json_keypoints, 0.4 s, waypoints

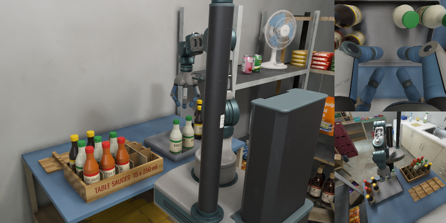R 470 -234 223, -1 1 -100, 69 72 1, 40, tips 0 -30 157, 30 0 157, 0 30 157, -29 0 157. Base. Camera -469 641 613, 73 -60 -32, -63 -78 1
{"arm": {"points": [470.5, -236.0, 342.8, 449.0, -256.1, 222.7, 490.8, -212.7, 223.0], "thumb": [0.0, -29.8, 157.3], "index": [29.5, 0.0, 157.1], "middle": [0.0, 29.6, 157.2], "ring": [-29.2, 0.0, 157.4]}, "base": [0.0, 0.0, 0.000]}

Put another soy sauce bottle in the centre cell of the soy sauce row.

{"arm": {"points": [480.2, -354.4, 336.0, 458.9, -375.8, 216.0, 501.2, -332.5, 216.0], "thumb": [0.0, -29.8, 157.2], "index": [28.8, 0.0, 157.0], "middle": [0.0, 29.7, 157.2], "ring": [-29.1, 0.0, 157.3]}}
